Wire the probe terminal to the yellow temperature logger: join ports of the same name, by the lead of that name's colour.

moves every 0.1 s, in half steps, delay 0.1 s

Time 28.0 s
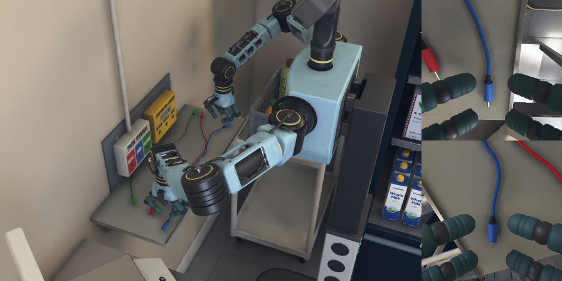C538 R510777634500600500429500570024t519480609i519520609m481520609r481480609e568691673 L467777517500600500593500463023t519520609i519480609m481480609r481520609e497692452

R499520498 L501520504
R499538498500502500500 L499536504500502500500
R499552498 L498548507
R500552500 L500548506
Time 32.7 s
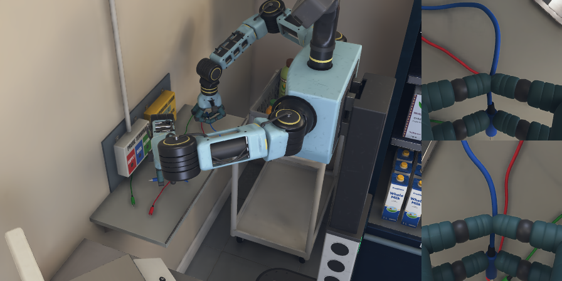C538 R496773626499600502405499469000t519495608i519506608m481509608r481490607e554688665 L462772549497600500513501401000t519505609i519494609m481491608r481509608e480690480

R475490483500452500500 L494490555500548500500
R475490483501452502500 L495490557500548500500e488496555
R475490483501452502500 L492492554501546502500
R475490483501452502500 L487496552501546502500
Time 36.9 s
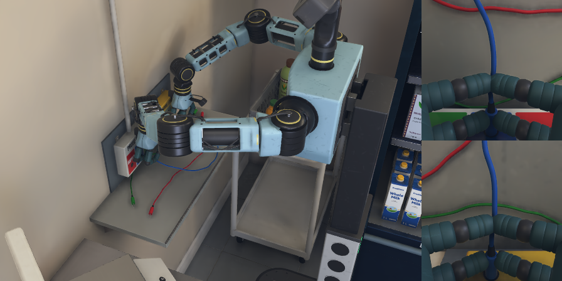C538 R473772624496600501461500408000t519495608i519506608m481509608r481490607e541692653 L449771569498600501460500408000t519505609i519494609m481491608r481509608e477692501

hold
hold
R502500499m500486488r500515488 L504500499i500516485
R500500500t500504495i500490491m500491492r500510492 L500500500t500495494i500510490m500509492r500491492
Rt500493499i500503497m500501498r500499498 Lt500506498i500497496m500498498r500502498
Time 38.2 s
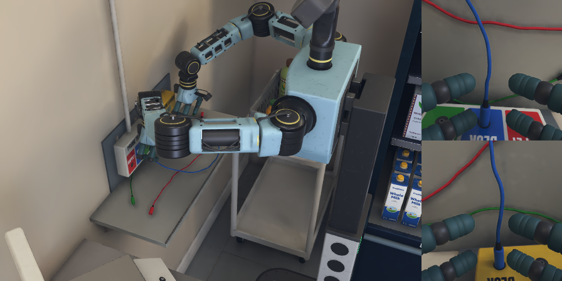C538 R481764624497600501450499414025t519479609i519521609m481521609r481479609e547686660 L454764564498600501472500404024t519520609i519480609m481480609r481520609e478687493

R541498530499548498500 L520496461499450498500
R527504539499548498500 L516500460499450498500
R518506545499550498500 L511500460499450498500
R511506549499548498500 L505502462500450500500
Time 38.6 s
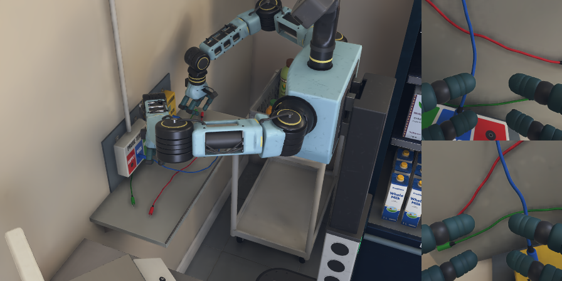C538 R487764629498600502428500431025t519479609i519521609m481520609r481480609e553685664 L457763558498600500500500400025t519520609i519480609m481480609r481520609e479686486

R509508550497548499500 L501502461500450500500
R507510549497548499500 L500504464500452500500
R506514547497550499500e511504507 L498504465500452500500e505498479
R505518543500550500500 L496504465500450500500e506496481
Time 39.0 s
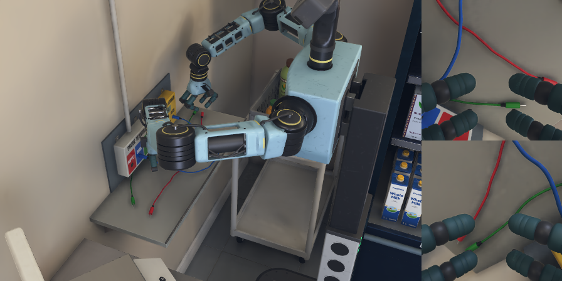C538 R488765637499600501411499454025t519479609i519521609m481520609r481480609e556686666 L457764552498600500529501404025t519520609i519480609m481480609r481520609e480687481

R506522540500548500500 L495504463500450500500
R505528537500548500500 L495506463499450498500
R505532532500548500500 L496508465499452498500
R504536528500548500500 L495510468500452500500
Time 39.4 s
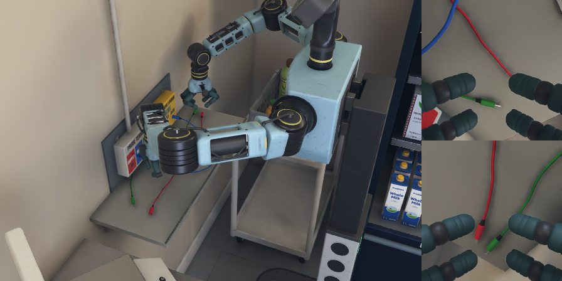C538 R489769644500600500402500480025t519479609i519521609m481520609r481480609e557688667 L456765546499600500555500417025t519520609i519480609m481480609r481520609e482686477

R505540526500546500500 L496512470500450500500
R503534520500538500500 L496514472500450500500
R505526513500528500500 L497516473500450500500
R503514508500516500500 L495520474500452500500
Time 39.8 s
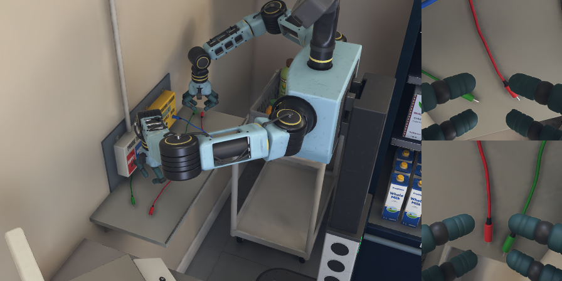C538 R489776648500600500400500506025t519479609i519521609m481520609r481480609e557691667 L455767541500600499577500436025t519520609i519480609m481480609r481520609e483688473

R503506503500508500500 L496522476500452500500e504504492
L496526478500450500500
L497526480500450500500
L498528482500450500500
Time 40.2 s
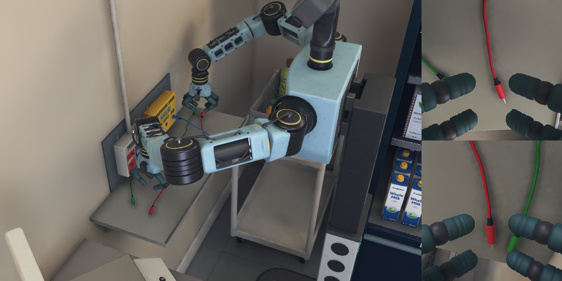C538 R489777649500600500401500511025t519479609i519521609m481520609r481480609e557691667 L454771537500600499592500460025t519520609i519480609m481480609r481520609e484689472

L496528482500452500500
L496524484500460500500
L498518488501470502500
L500510494
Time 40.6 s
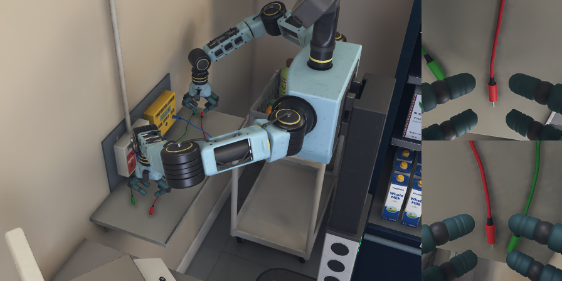C538 R489777649500600500401500511025t519479609i519521609m481520609r481480609e557691667 L453776534500600499599499485025t519520609i519480609m481480609r481520609e484691471

L503504497500492500500
hold
hold
hold
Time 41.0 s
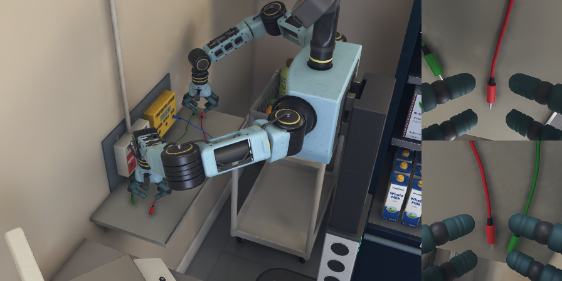C538 R489777649500600500401500511025t519479609i519521609m481520609r481480609e557691667 L453777534500600499600500491025t519520609i519480609m481480609r481520609e484691471

R504508499500498500500 L502508499501502502500
R504518499500496500500 L502518499501504502500
R506536500500492500500 L504538499503506501500
R506548500501488502500 L504550499502508499500e495518515
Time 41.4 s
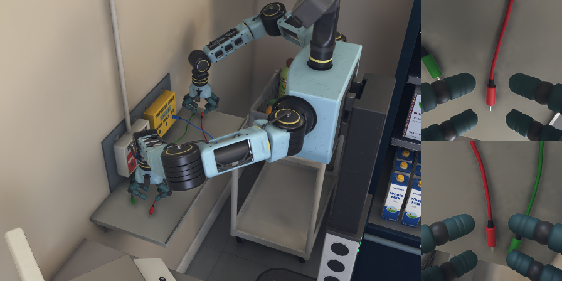C538 R489780649501600500400501509025t519479609i519521609m481520609r481480609e557693667 L453779534500600500599500489025t519520609i519480609m481480609r481520609e484692471

R506552500 L504552499e493518517
R504546499 L502544499500506500500e493516517
R504536499 L502534499501502502500e495514515
R502526499 L502524499e496512512
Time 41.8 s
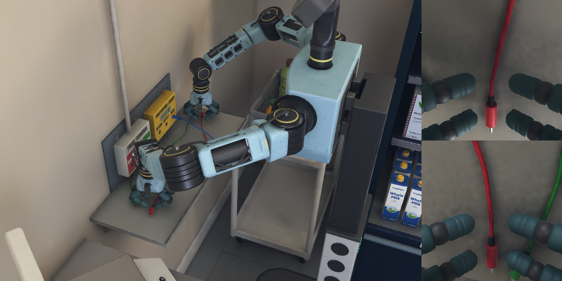C538 R490788649500600500400500505025t519479609i519521609m481520609r481480609e555696666 L453788534500600500599500486025t519520609i519480609m481480609r481520609e483695473

L502514499e496504508
Re497504497 L504508499
hold
hold
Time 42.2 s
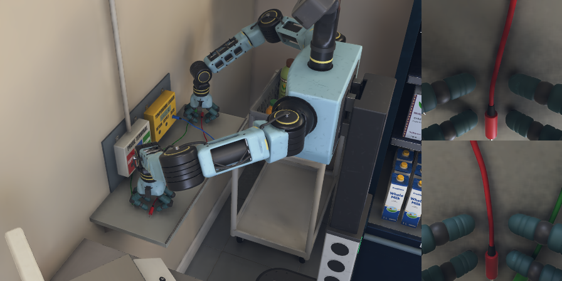C538 R490789649500600500400500505025t519480609i519520609m481520609r481480609e555697666 L453789534500600501599500486024t519520609i519480609m481480609r481520609e483695474

R502502499t500500501i500500501
hold
Rt500505500i500495500m500495500r500505500 Lt500495500i500505500m500505500r500495500
hold
Rt500505500i500495500m500495500 Lt500495500i500505500
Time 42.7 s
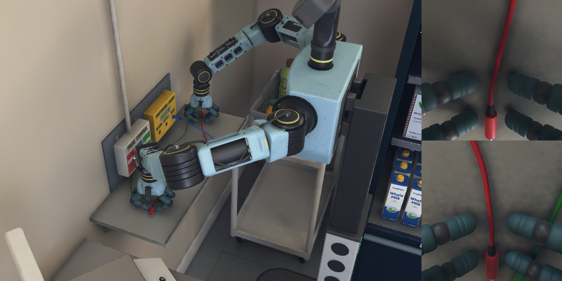C538 R490789649500600500400500505020t519482609i519518609m481518609r481482609e555697665 L453789534500600501599500486020t519518609i519482609m481482609r481518609e483695474

Rt500504501i500496501m500495501r500504501 Lt500495500i500505500m500504500r500496500
Rt500504501i500496501m500496501r500504501 Lt500496501i500505501m500504501r500496501
Rt500504501i500496501m500495501r500504501 L502500499t500496501m500504501r500496501
Rt500505500i500495500m500495500r500505500 Lt500496501i500505501m500504501r500496501
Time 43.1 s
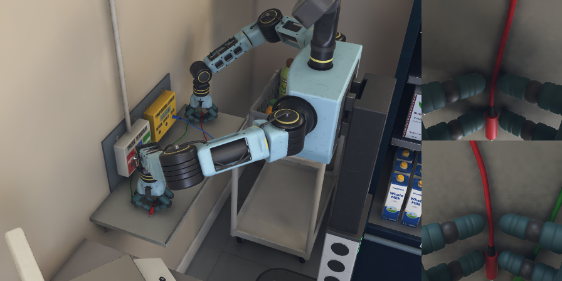C538 R490789649500600500400500505008t519488609i519513609m481512609r481487609e555697665 L453789534500600501599500486007t519511609i519488609m481487609r481513609e483695474

Rt500505500i500495500m500501500r500499500 Lt500495500i500505500m500499500r500500501
Rt500505500i500495500m500501500r500499500 Lt500495500i500505500m500499500r500501500
Rt500505500i500495500 Lt500495500i500505500
Rt500505500i500495500 Lt500495500i500505500
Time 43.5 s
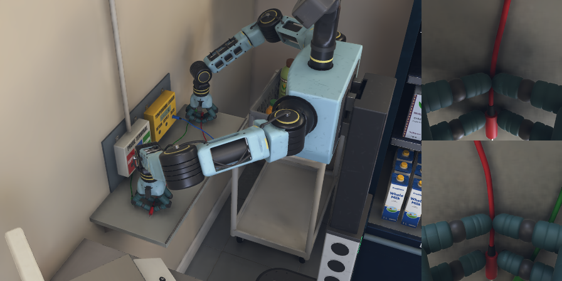C538 R489789649500600500400500505000t519494609i519508609m481512609r481487609e555697665 L453789534500600501599500486000t519507610i519492610m481487609r481513609e483695474

Rt500501500i500499500 Lt500498498i500503497m500503498r500497498
Rt500504496i500493494m500492495r500508495 Lt500494494i500510492m500511493r500489493
Rt500509492i500486489m500486490r500514490 Lt500490490i500516485m500516488r500483488
Rt500511489i500482484m500483485r500518485 Lt500488490i500518485m500516487r500483487
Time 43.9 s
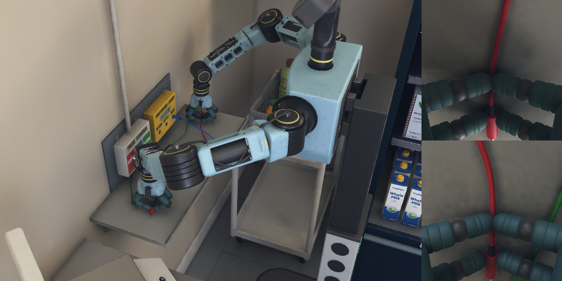C538 R489789649500600500400500505000t519494609i519508609m481511608r481488608e555697665 L453789534500600501599500486000t519506609i519493609m481489608r481511608e483695474

Rt500511491i500483485m500484487r500516487 Li500517485
R504494499500498500500t500510492i500485487m500486489r500514489 L502494499500504500500t500489491
R504484499500496500500t500508494i500487490m500489492r500511492 L502486499500508500500
R507464495500488500500t500506495i500490492m500491494r500509494 L503474501500518500500
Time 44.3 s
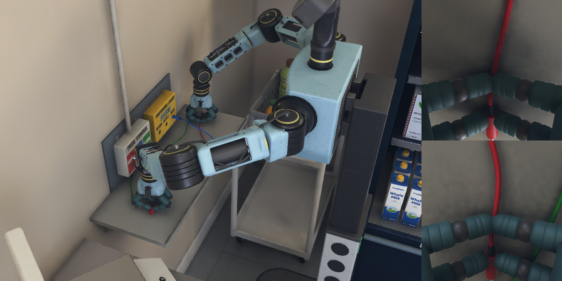C538 R490789649500600500400500504000t519495608i519507608m481509608r481490607e555697666 L453789534500600500599500484000t519506608i519494608m481490608r481509608e483695474

R513444489500478500500t500504497i500493495m500494497r500506497 L504462505500530500500t500491492i500514488m500513490r500488490
R519432481500468500500t500503499i500496498m500497499r500503499 L505460507498542501500t500492494i500511491m500510493r500490493
R524428472500462500500t500502499e518462515 L506462511499548503500t500494496i500509494m500508495r500493495
R522432467500458500500e513462508 L505470513499550503500t500496497i500506496m500505497r500496497
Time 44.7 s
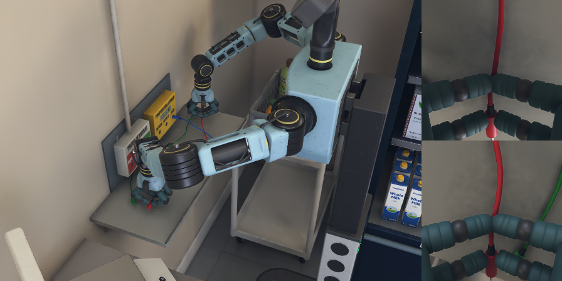C538 R491781647499600500400499491000t519495609i519507609m481510609r481489609e558693668 L453784535500600500595501468000t519506609i519494609m481490608r481510608e483693473

R518438462500454500500t500503498 L503472514500550500500t500497498i500504497m500503498r500497498
R509448454502454499500 L503474514500550500500i500505497m500504498
R498458448502454499500 L503476514500548500500m500505497r500495497
R489468438502454499500 L505478515498548501500t500496498i500506496
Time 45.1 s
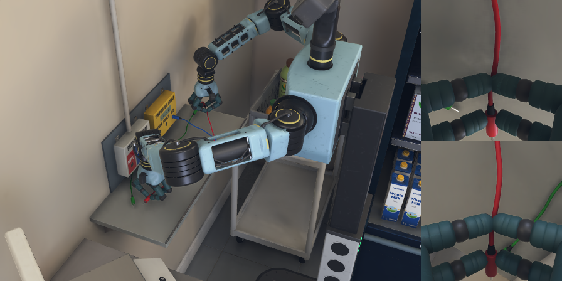C538 R494770639499600501407499463000t519495609i519507609m481510609r481489609e559687669 L454779537499600500579501439000t519506609i519494609m481489609r481511609e483691473

R480478431500454500500 L504478516498548501500t500495497i500507495m500506496r500494496
R472484427501454502500 L504478518499550503500m500507496r500493496
R469488426501454502500e449498463 L505480520501550502500t500495496i500508494m500507495r500493495
R469490424501454502500e444496456 L506482521501550502500t500494496i500509494m500508495r500492495
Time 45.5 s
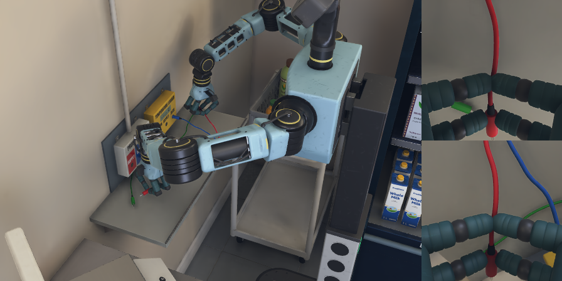C538 R489767628498600501420500440000t519495609i519507609m481510609r481489609e552686664 L454775540498600500559501419000t519506609i519493609m481489608r481510609e482690475

R468488422501454502500 L506484521500550500500t500494495i500509493m500509494r500492494
R469490424501456502500 L506486521498550501500i500510493r500491494
R467490427501456502500 L506486523498548501500i500509493r500492494
R465502438501456502500 L507488525498548501500t500496497i500506496m500505497r500495497
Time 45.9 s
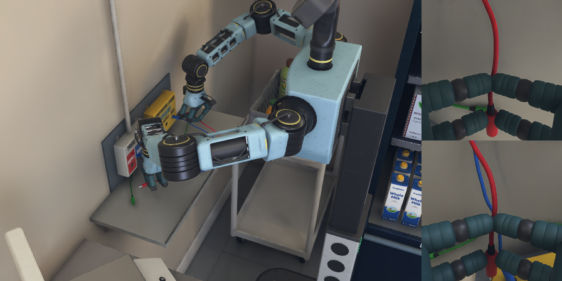C538 R483765615498600502439500421000t519495609i519507609m481510609r481489609e544686657 L454773544498600500533501406000t519506609i519494609m481490608r481510608e481689477

R462516452501456502500 L508488527500548500500t500497498i500504497m500503498r500497498e493494522
R465528472500464500500 L506488528501550502500e493494522
R473532490500474500500 L505488526501550502500e494492519
R483524500501484502500 L503488527501550502500i500505496m500504497r500496497e494492524
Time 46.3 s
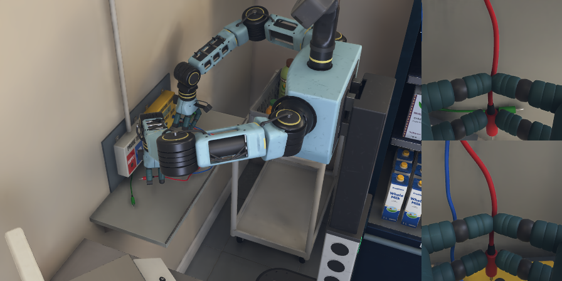C538 R477769609498600501457500410000t519495609i519507610m481510609r481489609e538689650 L455771548497600501505501400000t519506609i519493609m481489609r481511609e480688480

R492514503 L502490525498550501500t500496497i500506496m500505497r500495497e494494524
L498492524498548501500m500506496r500494496
L491496522499548503500t500495497i500507495
R504500501 L486500520501544502500t500495496m500507495r500493495
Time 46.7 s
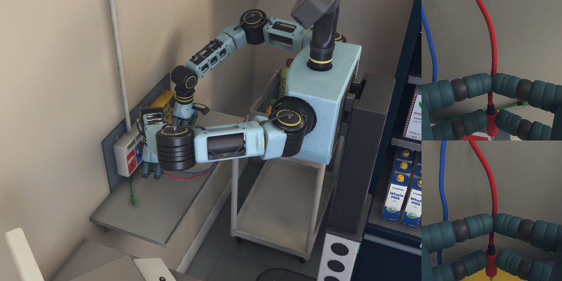C538 R476771609497600502461500408000t519495609i519507610m481510609r481489609e538690649 L454770552497600501477500403000t519506609i519493609m481489609r481510609e479688484

L484502514501536502500t500496497i500506496m500505497r500495497
L486502509500524500500t500497498i500505497m500504498r500497498
hold
hold
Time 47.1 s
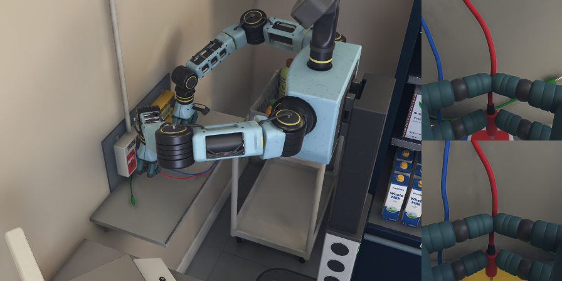C538 R476771609497600502461500408000t519495609i519507610m481510609r481489609e538690649 L451771554497600502461500408000t519506609i519493609m481489609r481511609e479689486

hold
L504498501501500502500
hold
hold
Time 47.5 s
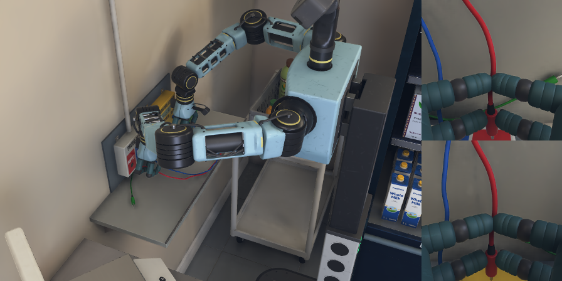C538 R476771609496600502461500408000t519495609i519507610m481510609r481489609e538690649 L452771554497600502460500408000t519506609i519493609m481489609r481511609e479689486

hold
R495500504 L494502502501502502500
R486502507501500502500 L485504505501506504500
R480502509 L479506507501508504500
R478504510 L477504508501508504500
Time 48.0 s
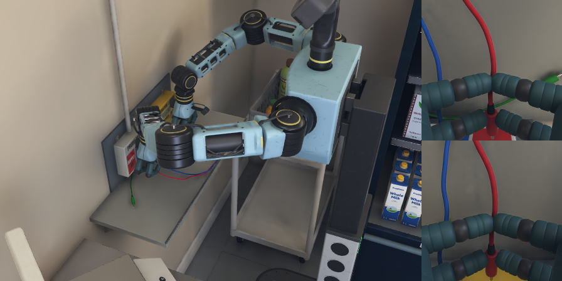C538 R474771610496600502461500408000t519495609i519507610m481510609r481489609e537691648 L450771555495600502459500409000t519506609i519493609m481489609r481511609e479689487

R482502509501500502500 L479502507
R484500508 L482500509
R486500507 L486500507
R487500507 L486500507
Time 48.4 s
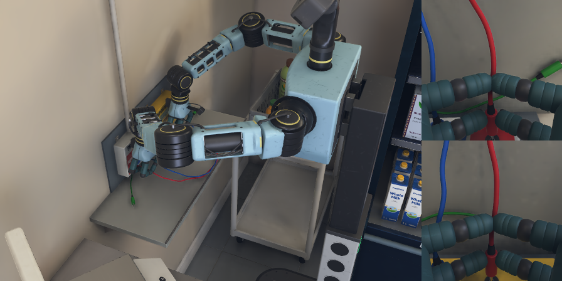C538 R470772611496600502461500408000t519495609i519507610m481510609r481489609e536692647 L446772556495600503456500410000t519506609i519493609m481489609r481511609e478690489

R486500507 L486500507501500502500r500496497
R484500508 L484500508t500496497i500506496m500505497r500495497
R482500509 L482500509i500507495m500506496r500494496
R482500509 L480500509
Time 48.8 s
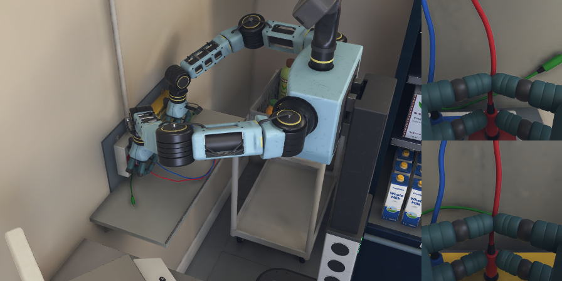C538 R469772612495600502461500408000t519495609i519507610m481510609r481489609e535693645 L444772557494600503456500410000t519506609i519493609m481489609r481510609e478691490

R480502509 L478502510i500506496m500505497r500496497
R479502512 L478502510t500497498i500505497m500504498r500497498
hold
hold
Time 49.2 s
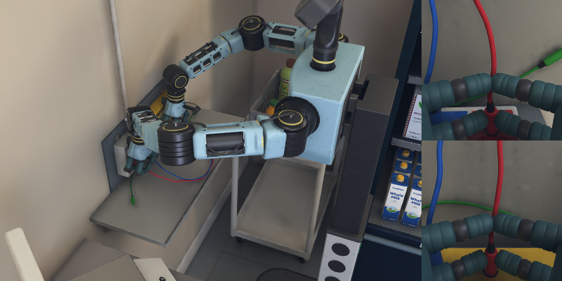C538 R467771613495600502461500408000t519495609i519507610m481510609r481489609e534694644 L443771558494600503456500410000t519506609i519493609m481489608r481510608e478691492

hold
hold
hold
R491504505e499494498 L489504506
R493504505e499490498 L492504503
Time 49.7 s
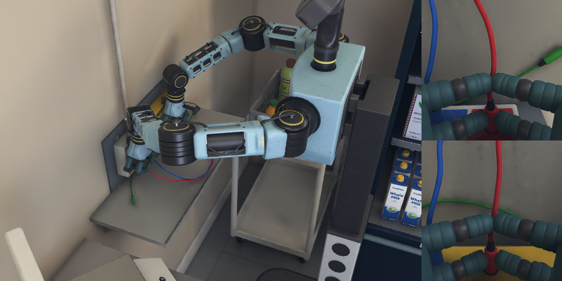C538 R467771613495600502461500408000t519495609i519507610m481510609r481489609e534694644 L443771558493600504456500410000t519506609i519493610m481490608r481510608e478691492

R497504503e500490500 L496504501
R501502502e504496505 L500504500
R504502501e505500507 L504504499
R506502500e505502507 L506502498
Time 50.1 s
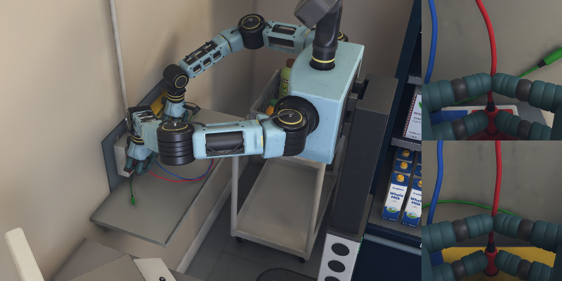C538 R467771613495600502461500408000t519494609i519508610m481509608r481489609e534693645 L443772558493600504456500410000t519506609i519493610m481490608r481510608e478691491

R506502500e501498502
hold
hold
hold
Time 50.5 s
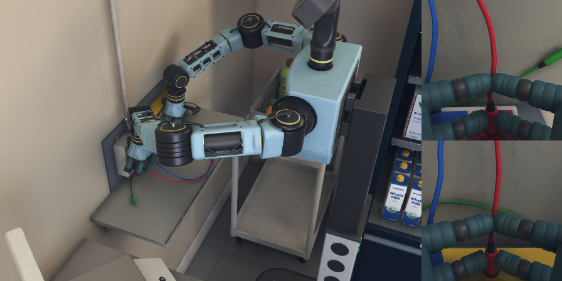C538 R467772613495600502461500408000t519494609i519508610m481510608r481489608e535692645 L443772557493600504456500410000t519506609i519493610m481490608r481510608e478691490

R502502499 L502502499
R500502500t500499499i500499498m500500499r500500499 L500502500t500501499i500501498m500500499r500501500
Rt500491500i500507499m500506500r500495500 Lt500509500i500493499m500494501r500506501
R501498502t500486500i500512500m500510501r500492501 L500500500t500510499i500488499m500491501r500510501
R506488498t500488500m500510501r500492501 L506488498t500512499i500487499m500491501r500510501
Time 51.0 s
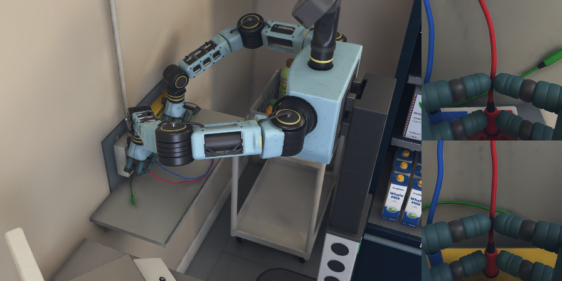C538 R467772613495600502461500408010t519487609i519513609m481514608r481485608e535692645 L443772557494600503456500410009t519513609i519488609m481486609r481514608e478691491

R514474497 L515472495t500508500i500491500r500506501
R536458500m500503500 L532456482500490500500i500496500e505472477
R558450509500498500500 L544450469500480500500t500501500m500499500
R583458530 L550460455499468498500
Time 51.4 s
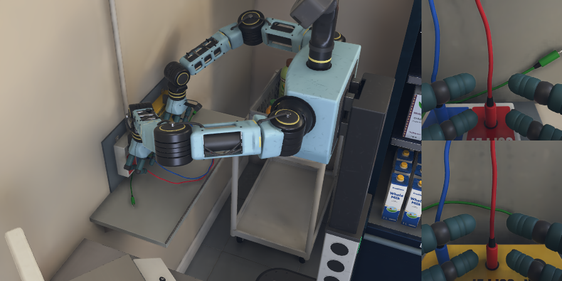C538 R471766613495600502461500408023t519480609i519519610m481520609r481480609e537688649 L446766555493600503460500408024t519520609i519480609m481480609r481520609e479687486

R594474554 L547476447499460498500
R587492582499496498500e576482575 L535492443499454496500
R572504602 L520500442499452496500
R556508616499496498500 L505506443499452496500
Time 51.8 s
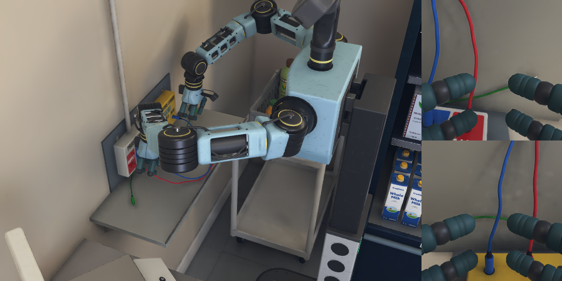C538 R485763624495600502463500407024t519480609i519520610m481520609r481480609e550685662 L452763546494600502483501401024t519520609i519480609m481480609r481520609e482685477

R548512621499496498500 L496510442499452498500
R544512622499496498500 L490512442499452498500
R539516622e566508536 L486514443499452498500
R526522614501498497500e544508522 L476520451499454498500
